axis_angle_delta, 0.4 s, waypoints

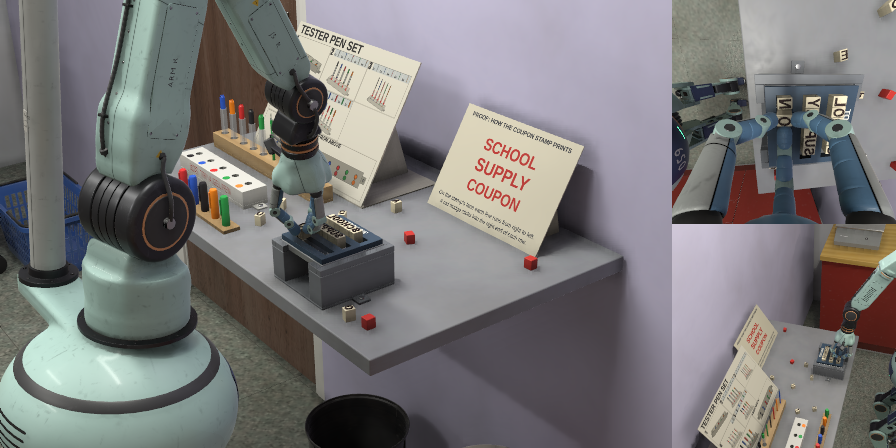R 316 114 108, 11 15 -98, 87 -50 2, 9, tips 0 -16 147, 15 9 146, -4 3 141. Base. Camera -531 -1244 868, 50 75 -43, 82 -57 -4

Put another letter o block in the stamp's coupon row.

position: -0.2 0.2 -0.5; rotation: 0.06 1.00 -0.01 1.5; gripper: 0.0; thumb: 0.0 1.3 -0.7; index: -1.2 -1.3 -0.9; middle: 0.3 -0.2 -0.2
base: 0.0 0.0 0.0
